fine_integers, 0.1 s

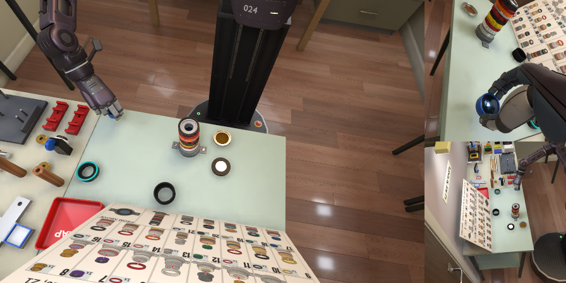R 379 -364 59, 0 0 -100, 57 82 0, 30, tips 13 18 104, 20 60 106, 6 60 105, -8 33 50, -18 33 45. Base. Camera 712 -69 621, -46 0 -89, -16 98 8
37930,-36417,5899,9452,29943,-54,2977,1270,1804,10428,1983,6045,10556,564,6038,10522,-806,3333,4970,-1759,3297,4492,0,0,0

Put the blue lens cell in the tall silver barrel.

38899,-31718,10362,9448,29951,-31,1467,1347,3279,10057,1886,5361,10431,507,5256,10312,-811,3342,4853,-1723,3293,4419,-2,-1,1
